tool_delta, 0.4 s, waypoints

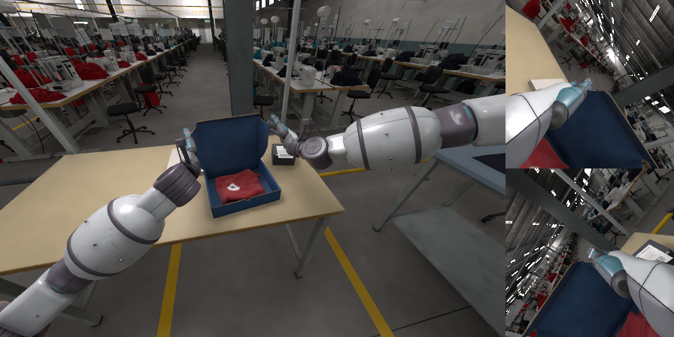R 18 319 602, -96 12 25, 27 15 95, 35, tips 72 128 92, 38 178 120, 6 189 126. L -146 323 543, 60 12 79, 80 -18 -57, 35, tips 72 -128 92, 37 -177 119, 6 -190 126. Base. Camera 575, 0 63 77, 100 0 0

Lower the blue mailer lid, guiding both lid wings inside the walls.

R499493504500500500499t500500500m500500500 L499507504500500500501t500500500i500500500m500500500 B500500500
